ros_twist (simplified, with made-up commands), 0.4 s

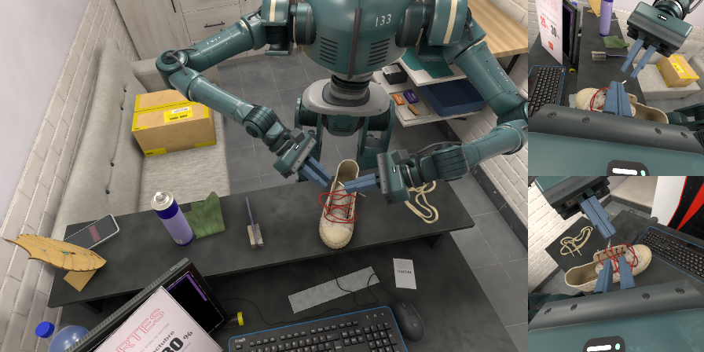R 459 -42 136, 29 76 -58, 94 -35 0, 13. L 479 22 146, 8 -89 -46, -100 -9 1, 0. Base. Camera 951 -30 785, -59 -19 -79, -20 98 -9

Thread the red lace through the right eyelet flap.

right_twist: {linear: {x: -0.002, y: 0.012, z: 0.003}, angular: {x: -0.06, y: 0.03, z: -0.13}}
right_gripper: {position: 0.016}
left_twist: {linear: {x: 0.000, y: 0.000, z: 0.000}, angular: {x: 0.00, y: 0.00, z: 0.00}}
left_gripper: {position: 0.000}
cmd_vel: {linear: {x: 0.000, y: 0.000}, angular: {z: 0.000}}
